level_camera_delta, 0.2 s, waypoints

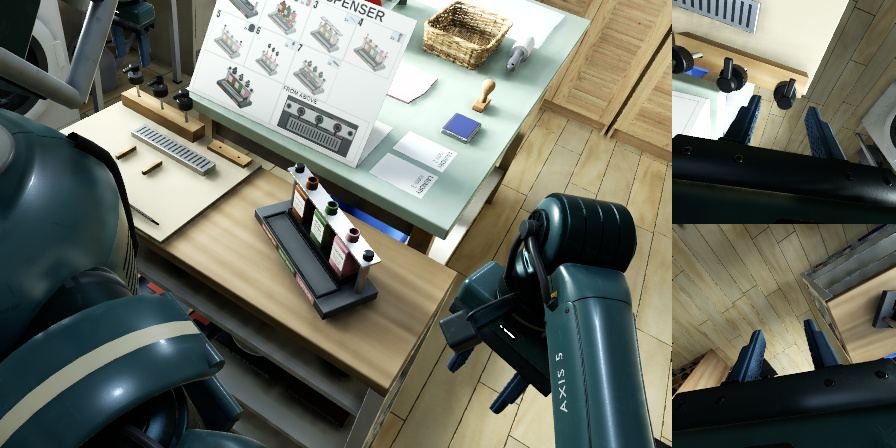R 225 460 279, 0 100 0, -66 0 75, 46. L -337 595 1060, 4 100 5, -90 2 44, 52. Base. Camera 1536, 11 69 72, 99 -16 0

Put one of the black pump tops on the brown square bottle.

R500500500 L499501502501499501500 B500500500
